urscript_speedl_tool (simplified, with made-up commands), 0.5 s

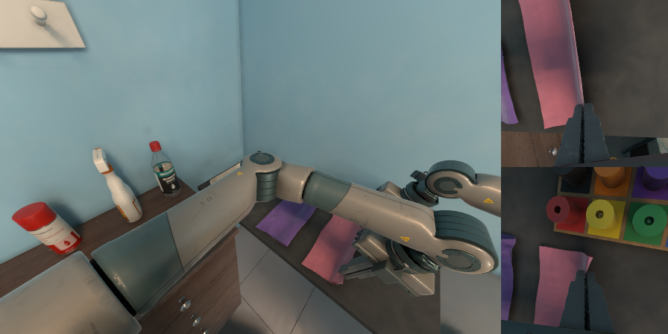R 389 489 346, -23 95 21, 70 32 -64, 2. L 254 489 199, -23 95 21, 70 31 -64, 2. Base. Head 11 36. Camera 1381, 0 58 81, 100 0 0

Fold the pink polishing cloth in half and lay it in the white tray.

right: speedl(in_tool([0.000, -0.121, -0.091, -0.10, 0.01, 0.00]), a=5)
right: rq_move(255)
left: speedl(in_tool([0.001, -0.121, -0.090, -0.11, 0.01, 0.00]), a=5)
left: rq_move(255)
set_base([0.000, 0.000, 0.000])
set_head([0.00, 0.00])
